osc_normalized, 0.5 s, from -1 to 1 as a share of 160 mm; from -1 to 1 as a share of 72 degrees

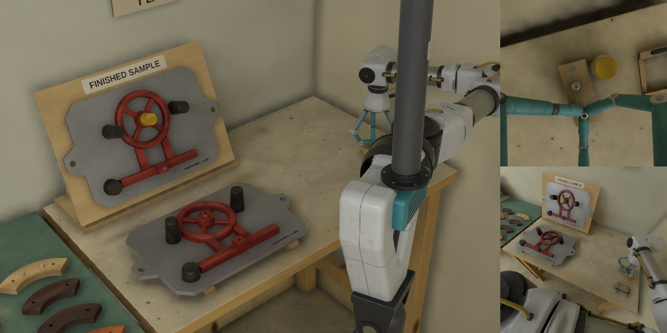R 298 -679 13, 0 0 -100, -43 90 0, 4, tips 0 -8 166, 7 4 166, -8 5 166. Base. Camera -320 1039 1141, 44 -71 -55, -86 -51 -2

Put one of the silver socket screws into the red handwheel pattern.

[0.052, 0.143, 0.504, 0.000, 0.000, 0.081, 1.00, 0.000, 0.000, 0.000, 0.000, 0.000, 0.000, 0.000, 0.000, 0.000, 0.000, 0.000, 0.000]
